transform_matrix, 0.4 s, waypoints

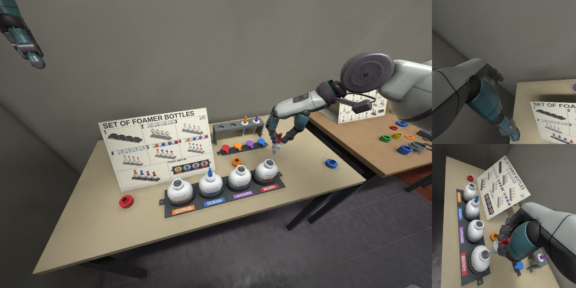R 526 -333 253, 0 -1 -100, 62 79 -1, 8, tips 22 43 153, 34 71 154, 9 71 154. L 699 300 502, -2 0 -100, -85 -52 1, 119, tips 21 14 152, 30 -130 154, 6 -130 154. Base. Head -14 44. Camera 213 -21 583, 70 -18 -69, -25 -97 0
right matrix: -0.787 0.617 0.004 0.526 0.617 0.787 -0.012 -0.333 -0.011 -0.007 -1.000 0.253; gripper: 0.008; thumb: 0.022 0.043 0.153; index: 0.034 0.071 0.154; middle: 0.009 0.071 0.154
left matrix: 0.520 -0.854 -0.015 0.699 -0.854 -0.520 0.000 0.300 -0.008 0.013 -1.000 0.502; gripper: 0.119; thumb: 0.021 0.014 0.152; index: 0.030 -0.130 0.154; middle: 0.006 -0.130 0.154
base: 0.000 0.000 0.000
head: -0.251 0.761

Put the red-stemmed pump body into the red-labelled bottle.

right matrix: -0.787 0.617 -0.017 0.526 0.617 0.787 0.011 -0.333 0.020 -0.002 -1.000 0.199; gripper: 0.000; thumb: 0.023 0.050 0.151; index: 0.033 0.067 0.153; middle: 0.009 0.068 0.153
left matrix: 0.520 -0.854 -0.015 0.700 -0.854 -0.520 0.000 0.300 -0.008 0.013 -1.000 0.502
